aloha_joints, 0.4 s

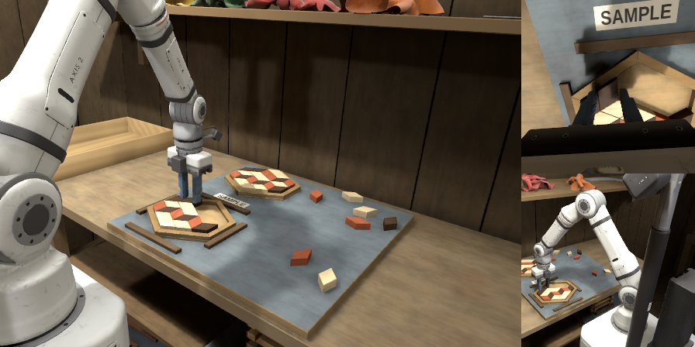R joints -18 33 112 0 35 18, 532 149 54, 1 0 -100, -1 -100 0, 34. Torso joints 533. Base. Camera -115 -536 495, 75 55 -37, 60 -80 4
[-0.307, 0.575, 1.954, 0.001, 0.607, 0.317, 0.31, 0.533, 0.000, 0.000, 0.000]

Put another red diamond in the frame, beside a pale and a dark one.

[-0.307, 0.565, 1.953, 0.001, 0.617, 0.317, 0.40, 0.534, 0.000, 0.000, 0.000]
